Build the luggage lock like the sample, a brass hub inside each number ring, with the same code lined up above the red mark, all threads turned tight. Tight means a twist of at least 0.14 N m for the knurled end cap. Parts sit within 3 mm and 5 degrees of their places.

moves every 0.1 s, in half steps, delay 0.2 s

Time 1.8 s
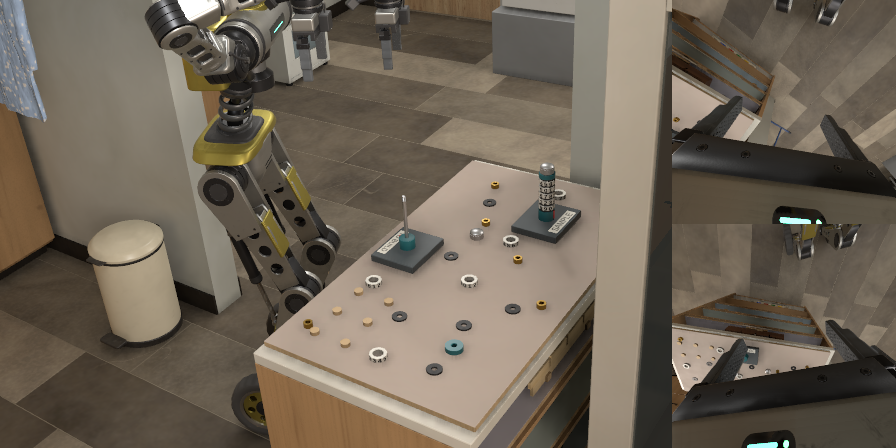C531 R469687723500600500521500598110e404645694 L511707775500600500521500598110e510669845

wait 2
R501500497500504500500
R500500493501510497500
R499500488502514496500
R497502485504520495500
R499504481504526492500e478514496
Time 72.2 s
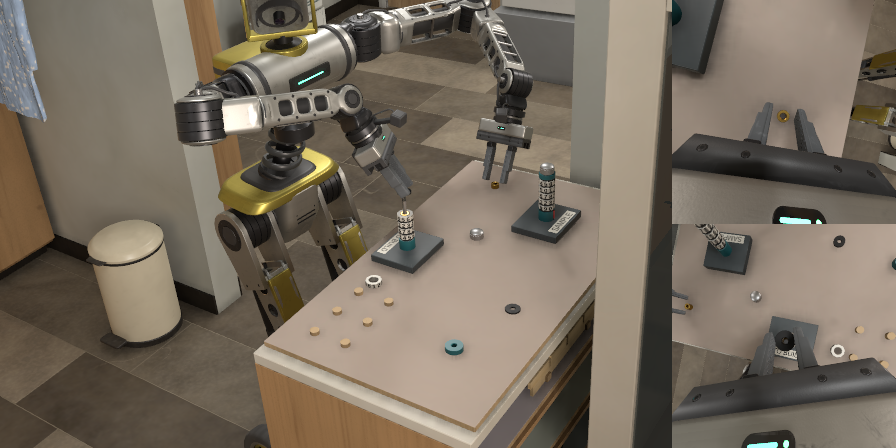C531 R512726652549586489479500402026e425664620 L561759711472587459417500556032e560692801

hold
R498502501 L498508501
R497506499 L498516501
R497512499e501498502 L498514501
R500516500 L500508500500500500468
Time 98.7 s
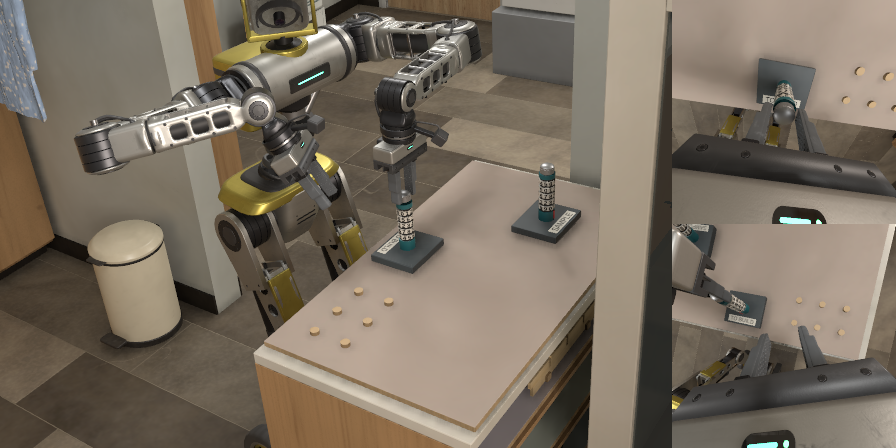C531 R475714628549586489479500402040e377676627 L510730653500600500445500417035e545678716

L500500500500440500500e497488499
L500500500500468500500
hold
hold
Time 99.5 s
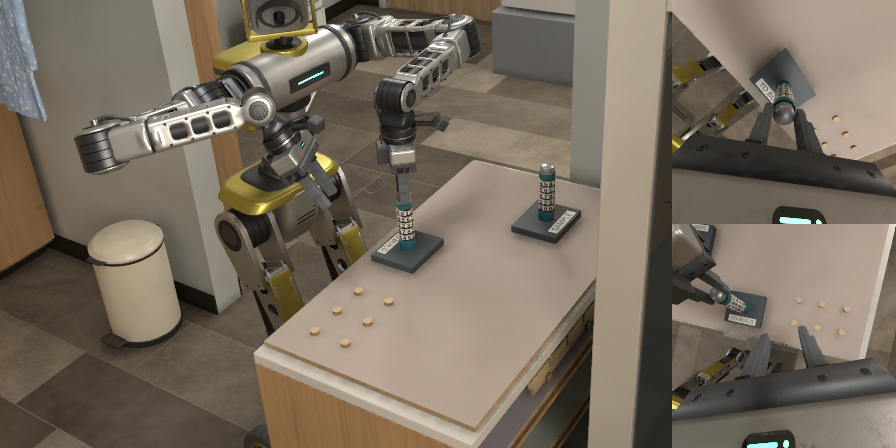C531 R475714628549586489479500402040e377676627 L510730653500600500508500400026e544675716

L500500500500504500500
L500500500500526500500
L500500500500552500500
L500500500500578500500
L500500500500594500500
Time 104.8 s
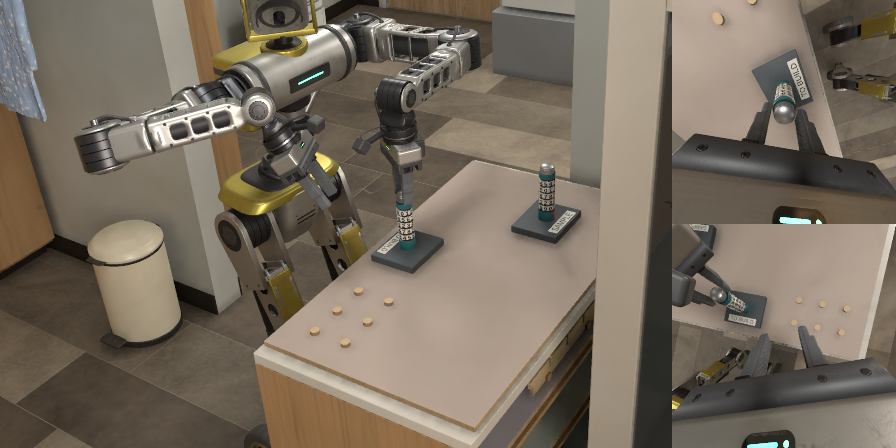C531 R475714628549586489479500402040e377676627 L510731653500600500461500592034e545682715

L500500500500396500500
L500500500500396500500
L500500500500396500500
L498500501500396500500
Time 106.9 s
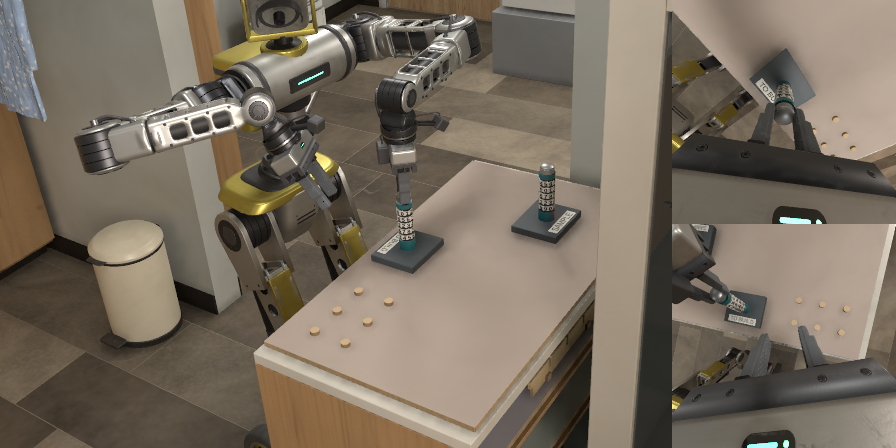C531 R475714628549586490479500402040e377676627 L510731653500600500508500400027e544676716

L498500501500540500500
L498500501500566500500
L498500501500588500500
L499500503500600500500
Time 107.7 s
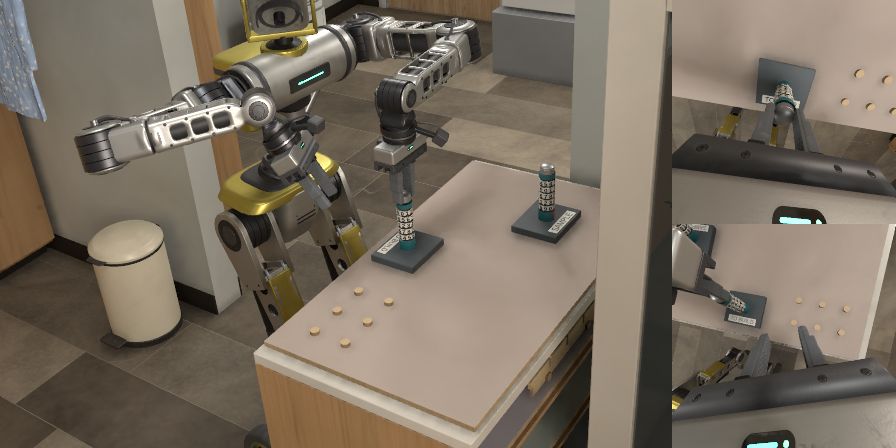C531 R475714628549586490479500402040e377676627 L510731653500600500431500427026e545678716

L501500502500606500500
L501500502500606500500
L501500502500604500500
L501500502500604500500
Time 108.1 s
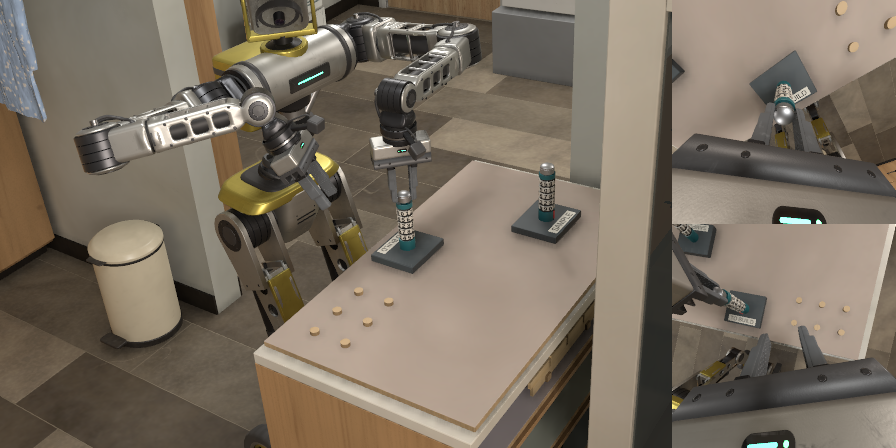C531 R475714628549586490479500402040e377676627 L510731653500600500400500496026e545680716

L503500501500604500500
L503500501500604500500
L503500501500604500500
L503500501500604500500
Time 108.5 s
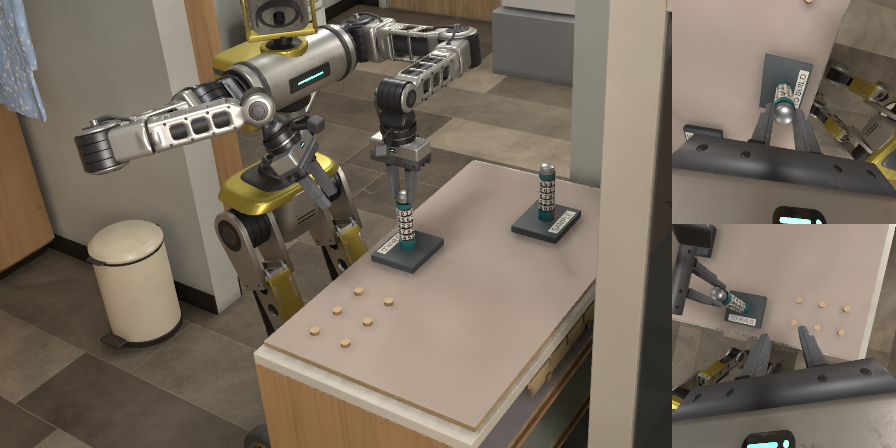C531 R475714628549586490479500402040e377676627 L510731653500600500420500560026e545681716

L503500501500604500500
L503500501500604500500
L502500499499604498500
L503500498499602498500
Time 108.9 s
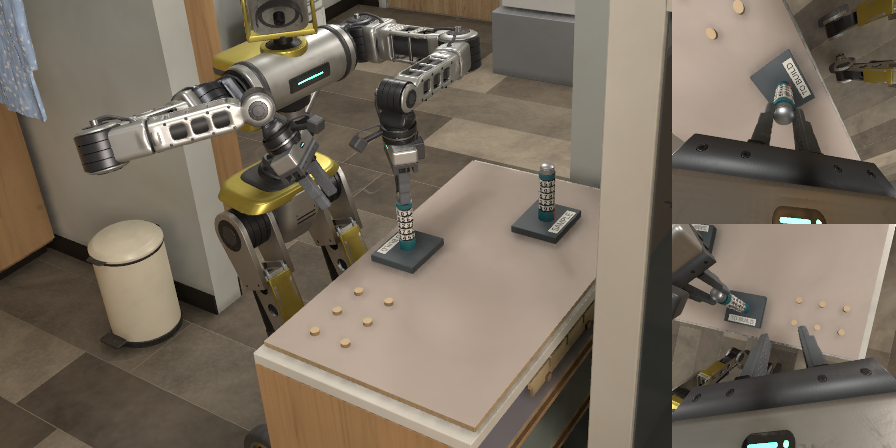C531 R475714628549586489479500402040e377676627 L510731653500600500486500599026e545682715

L502500499500602500500
L502500499500604500500
L502500499500604500500
L502500499500604500500
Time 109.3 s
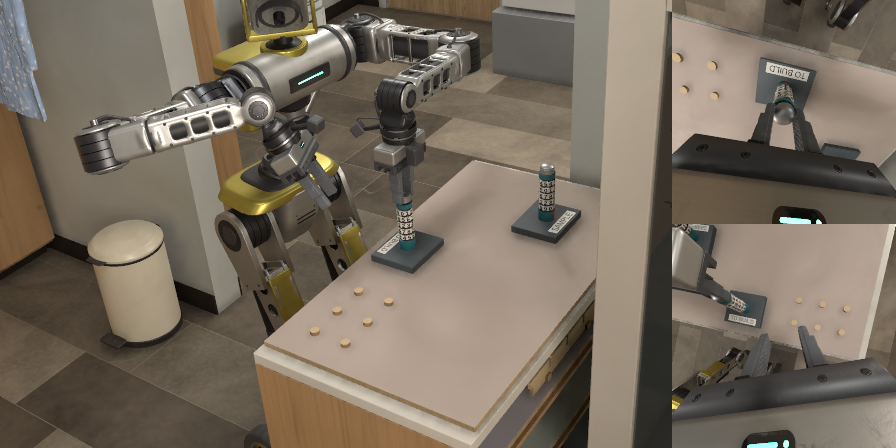C531 R475714628549586489479500402040e377676627 L510731653500600500566500575026e545683715

L501500497500604500500
L501500497500594500500
L501500497498576501500
L499500498498552501500
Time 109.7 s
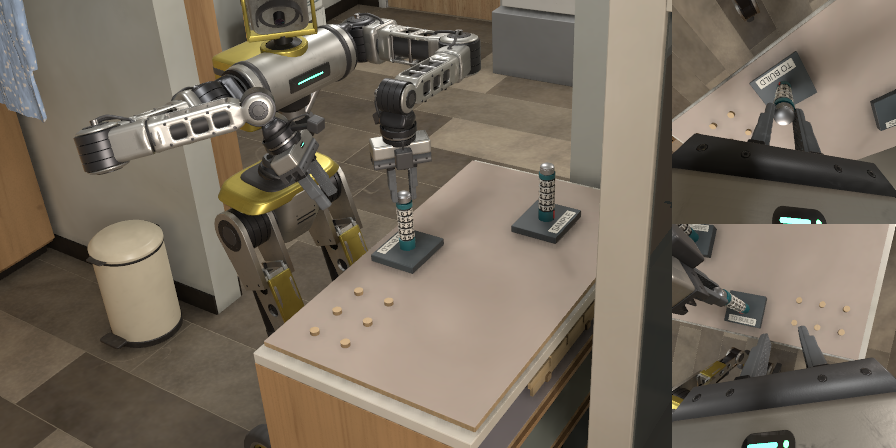C531 R475714628549586489479500402040e377676627 L510731653500600501600500506026e545684715

L499500498500524500500
hold
hold
L499500498498500501510
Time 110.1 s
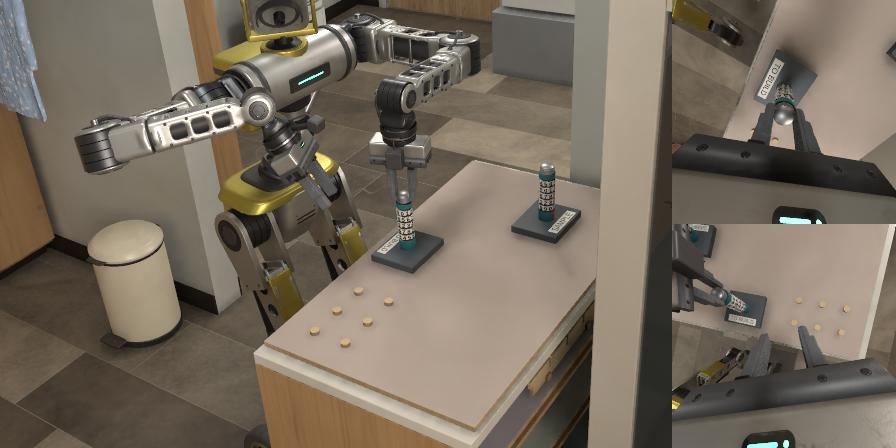C531 R475714628549586489479500402040e377676627 L510731653500600501594500466026e545684715

L499500498498500501508
hold
L500500500
L500500500500494500500
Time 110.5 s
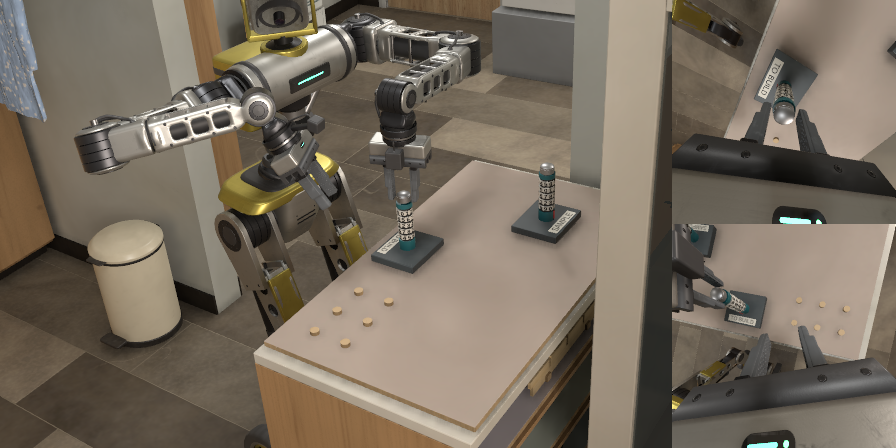C531 R475714628549586489479500402040e377676627 L510731653500600500594500466036e545684715

L501500502500472500500
L501500502500448500500
L500500500500422500500
L500500500500404500500
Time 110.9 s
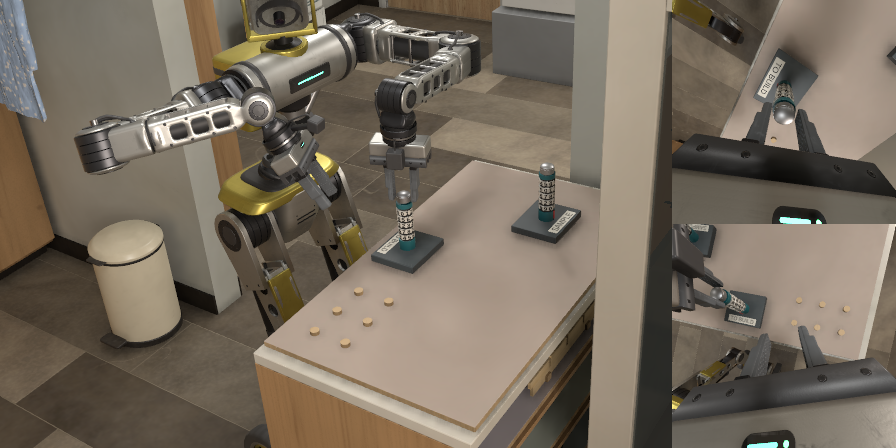C531 R475714628549586489479500402040e377676627 L510731653500600500597500475034e545684715

L502500499500398500500
L502500499500396500500
L500500500500396500500
L500498500500396500500
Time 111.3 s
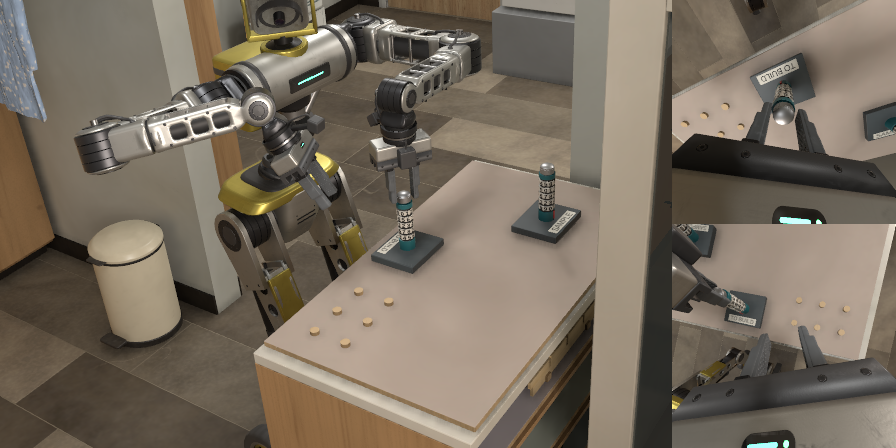C531 R475714628549586489479500402040e377676627 L510731653500600500592500540034e545684715

L501498502500396500500
L501500502500394500500
L500500500500394500500
L500500500500396500500
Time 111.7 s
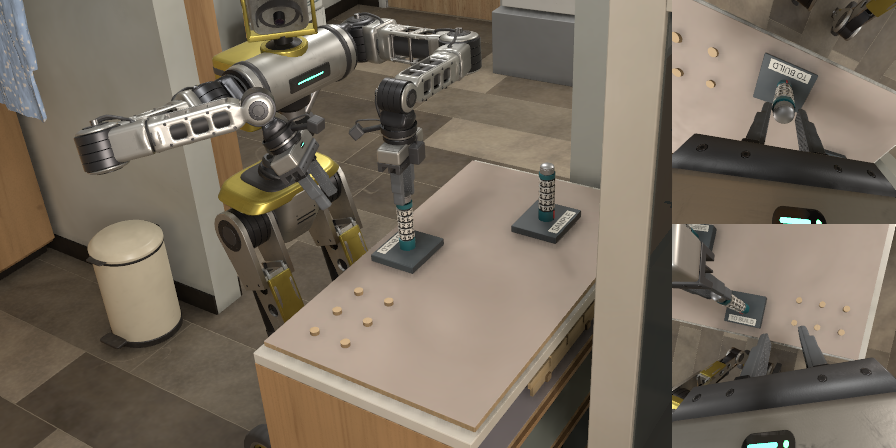C531 R475714628549586489479500402040e377676627 L510731653500600500546500589034e545683715

L500500500500396500500
L500500500500396500500
L500500500500396500500
L500500500500396500500
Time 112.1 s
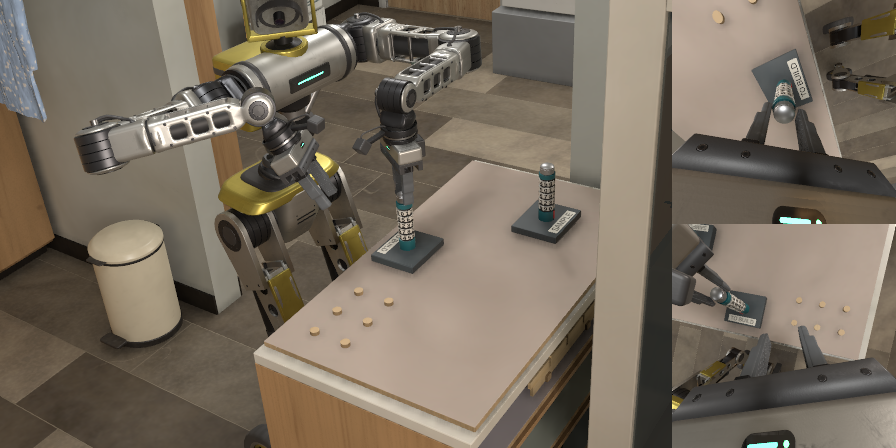C531 R475714628549586489479500402040e377676627 L510731653500600500460500592034e545682715

L500500500500394500500
L498500501500394500500
L498500501500396500500
L501498502500396500500
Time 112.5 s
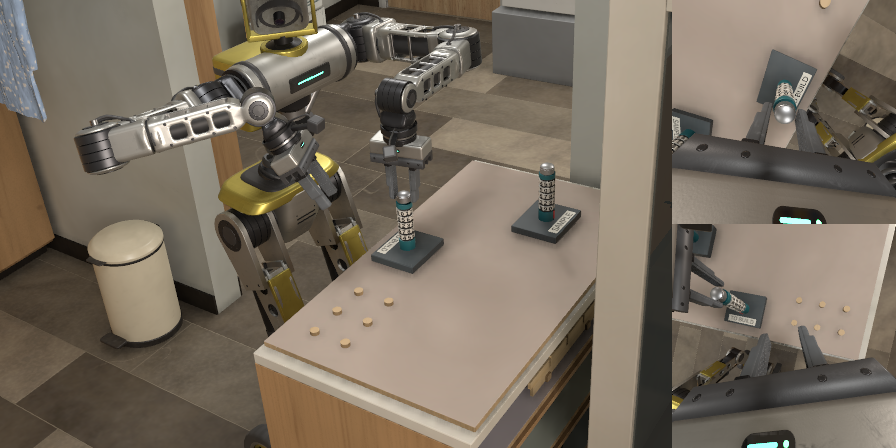C531 R475714628549586489479500402040e377676627 L510731653500600500407500536034e545681716

L501500502500396500500
L500500500500396500500e499486503
L499500498500396500500
L499498498500394500500
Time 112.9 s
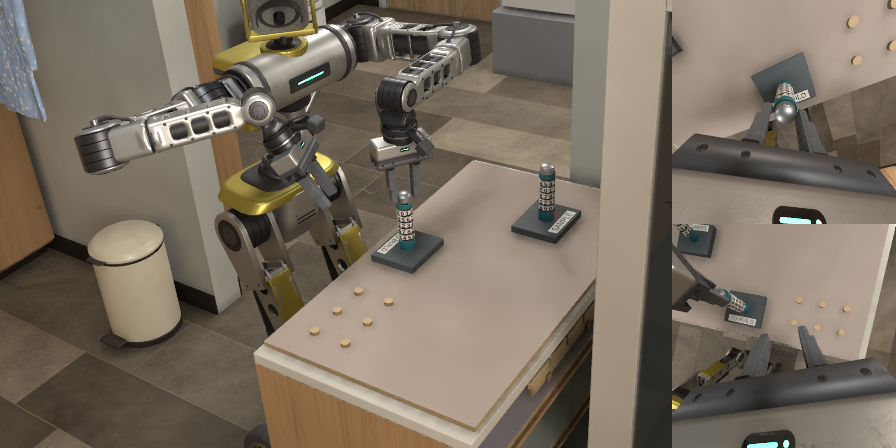C531 R475714628549586489479500402040e377676627 L510730653500600500408500460034e545680716

L498500501500394500500
L500500500500400500500
L500500500500418500500
L500500500500440500500
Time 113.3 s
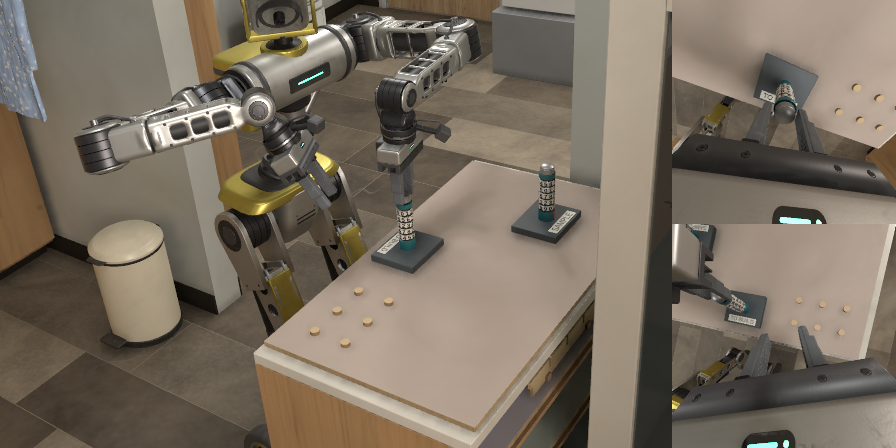C531 R475714628549586489479500402040e377676627 L510730653500600500464500407034e545677716

L500500500500468500500
hold
hold
L500500500500500500466
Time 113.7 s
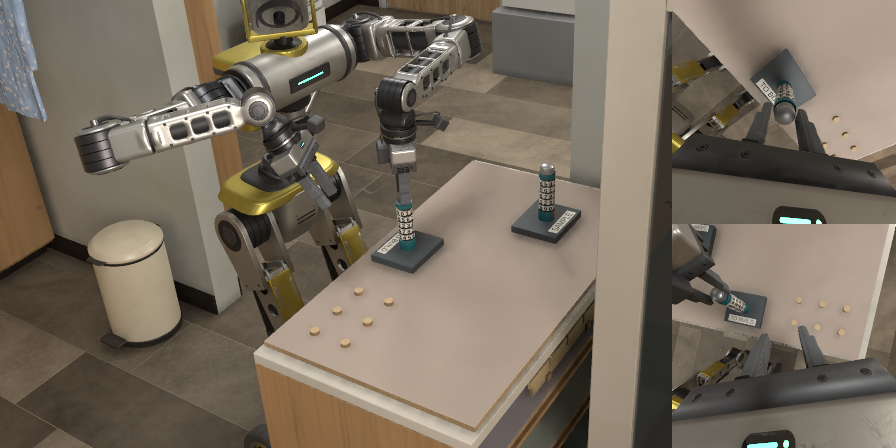C531 R475714628549586489479500402040e377676627 L510730653500600500509500400034e545676716

hold
hold
hold
L498500501500506500500
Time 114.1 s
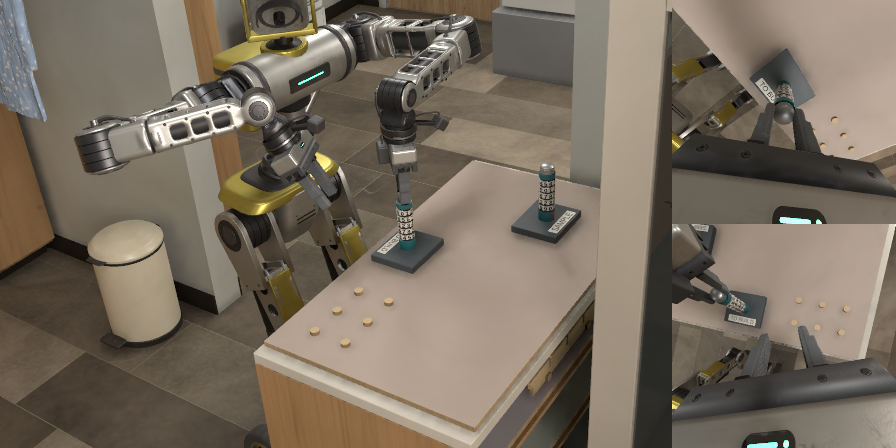C531 R475714628549586490479500402040e377676627 L510730653500600500510500401027e545676716

L499500503502528499500
L499500503500554500500
L499500503500580500500
L499500503502598499500
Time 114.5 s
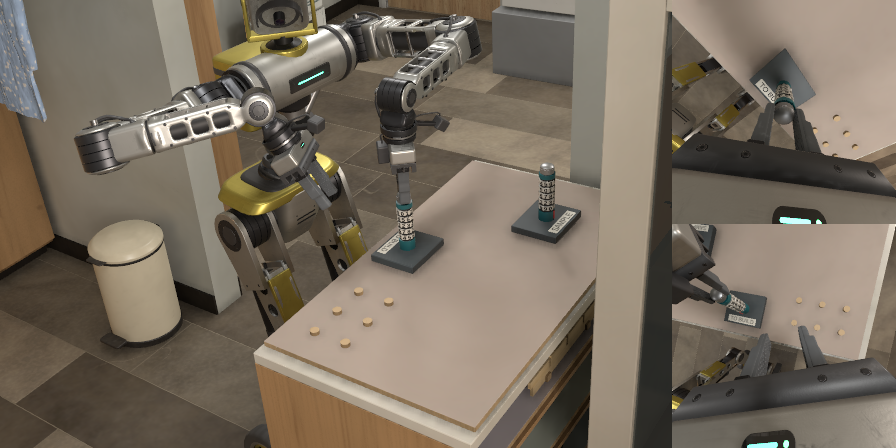C531 R475714628549586490479500402040e377676627 L510730653500600500501500400027e545676716

L499500503502606499500
L499500503500608500500
L501500504500608500500
L501500504502608499500
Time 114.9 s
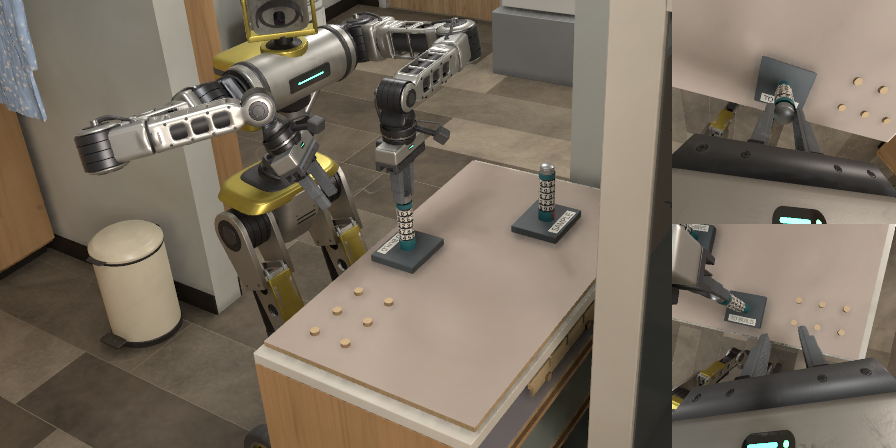C531 R475714628549586490479500402040e377676627 L510730653500600500439500421027e545678716

L502500503502608499500
L502500503502608499500
L502500503502608499500
L502500503502608499500
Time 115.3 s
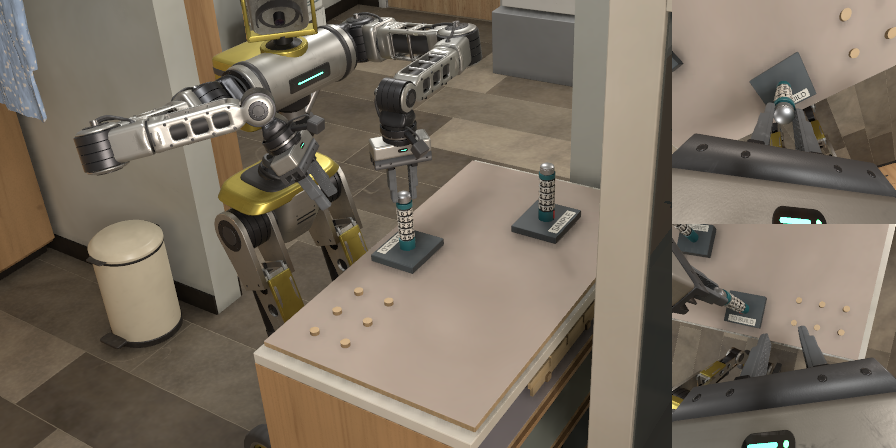C531 R475714628549586490479500402040e377676627 L510730653500600499401500489027e545679716

L504500502502608499500
L504500502502608499500
L504500502500608500500
L504500502500608500500
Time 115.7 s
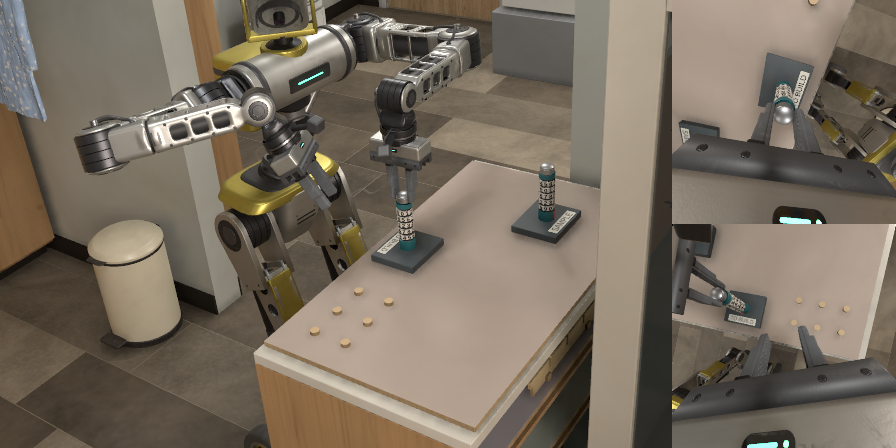C531 R475714628549586490479500402040e377676627 L510731653500600500423500564027e545681716

L504500502499608498500
L503500501499608498500
L503500501499608498500
L504500499499608498500
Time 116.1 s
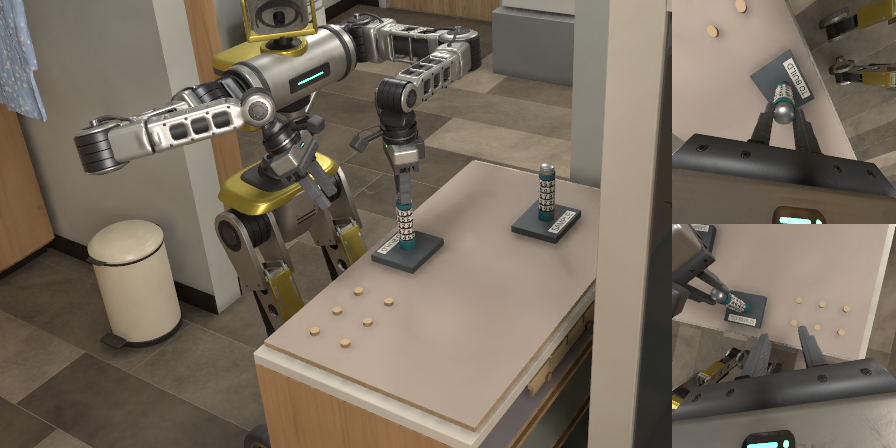C531 R475714628549586490479500402040e377676627 L510731653499600500493500600027e545682716

L503500501500606500500
L502500499500604500500
L502500499499594498500
L501500502499582498500
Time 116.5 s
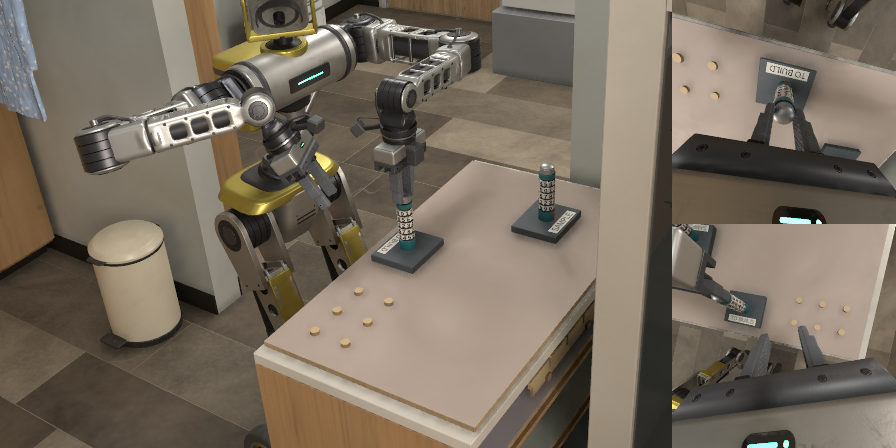C531 R475714628549586489479500402040e377676627 L510731653499600500567500575027e545683715

L501500502500570500500
L501500502502564499500
L501500502502558499500
L501500502500552500500
